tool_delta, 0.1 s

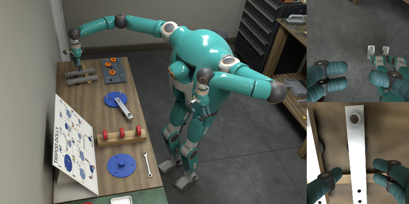R -429 1121 1600, 0 100 -2, -36 2 93, 43, tips 0 -30 145, 12 29 146, -12 30 146. L 257 974 1027, 0 100 0, -62 0 79, 26, tips 0 23 129, 12 -21 131, -12 -21 131. Base. Camera 1187, 3 66 75, 100 -5 0

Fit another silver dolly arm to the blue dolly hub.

R501500522499500499492t500507499i500495499m500495499 L500500500500500500499t500501500i500500500m500500500 B500500500
